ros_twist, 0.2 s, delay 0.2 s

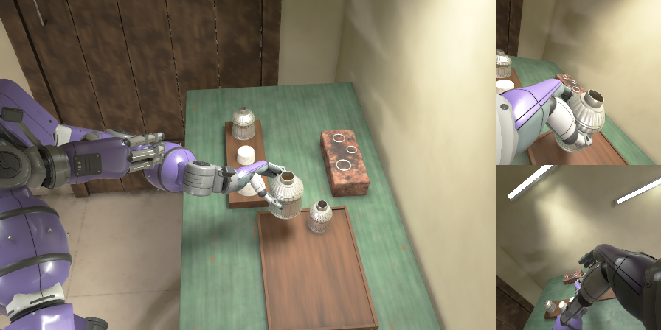R 359 91 491, 8 87 -49, 100 -7 4, 96, tips 15 -12 123, 21 106 124, 4 106 125, -13 107 122. L 642 272 157, 81 -25 -52, -30 -95 0, 67, tips 15 -6 125, 21 -88 126, 4 -89 125, -13 -87 122. Base. Camera 619 -500 1060, -6 69 -72, 100 8 -1

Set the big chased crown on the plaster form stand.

right_twist: {linear: {x: 0.000, y: 0.000, z: 0.000}, angular: {x: 0.00, y: 0.00, z: 0.00}}
right_gripper: {position: 0.096}
right_thumb: {thumb_x: 0.000, thumb_y: 0.000, thumb_z: 0.000}
right_index: {index_x: 0.000, index_y: 0.000, index_z: 0.000}
right_middle: {middle_x: 0.000, middle_y: 0.000, middle_z: 0.000}
right_ring: {ring_x: 0.000, ring_y: 0.000, ring_z: 0.000}
left_twist: {linear: {x: -0.137, y: 0.170, z: -0.018}, angular: {x: 0.00, y: 0.00, z: 0.43}}
left_gripper: {position: 0.053}
left_thumb: {thumb_x: 0.000, thumb_y: 0.000, thumb_z: 0.000}
left_index: {index_x: 0.000, index_y: 0.000, index_z: 0.000}
left_middle: {middle_x: 0.000, middle_y: 0.000, middle_z: 0.000}
left_ring: {ring_x: 0.000, ring_y: 0.000, ring_z: 0.000}
cmd_vel: {linear: {x: 0.000, y: 0.000}, angular: {z: 0.00}}
